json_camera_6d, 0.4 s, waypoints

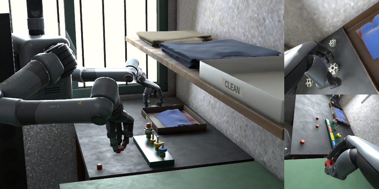R -74 158 1356, 3 97 24, 40 -23 89, 19, tips 17 28 123, 25 62 125, 6 64 124, -14 43 56. L 55 47 2188, 1 97 26, -91 11 -40, 54, tips 17 -11 124, 27 -82 125, 6 -82 124, -13 -40 66. Base. Camera 633, -1 -97 -26
{"right": {"position": [-0.074, 0.158, 1.356], "rotation": [-0.918, -0.072, 0.389, 0.395, -0.228, 0.890], "gripper": 0.019, "thumb": [0.017, 0.028, 0.123], "index": [0.025, 0.062, 0.125], "middle": [0.006, 0.064, 0.124], "ring": [-0.014, 0.043, 0.056]}, "left": {"position": [0.055, 0.047, 2.188], "rotation": [0.411, 0.230, -0.882, -0.911, 0.114, -0.395], "gripper": 0.054, "thumb": [0.017, -0.011, 0.124], "index": [0.027, -0.082, 0.125], "middle": [0.006, -0.082, 0.124], "ring": [-0.013, -0.040, 0.066]}, "base": [0.000, 0.000, 0.000]}

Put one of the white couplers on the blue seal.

{"right": {"position": [-0.074, 0.159, 1.356], "rotation": [-0.918, -0.072, 0.389, 0.395, -0.228, 0.890], "gripper": 0.004, "thumb": [0.019, 0.047, 0.117], "index": [0.025, 0.054, 0.122], "middle": [0.006, 0.055, 0.120], "ring": [-0.013, 0.043, 0.056]}, "left": {"position": [0.056, 0.056, 2.191], "rotation": [0.404, 0.232, -0.885, -0.915, 0.110, -0.389], "gripper": 0.054, "thumb": [0.017, -0.011, 0.124], "index": [0.027, -0.082, 0.125], "middle": [0.006, -0.082, 0.124], "ring": [-0.013, -0.040, 0.066]}, "base": [0.000, 0.000, 0.000]}
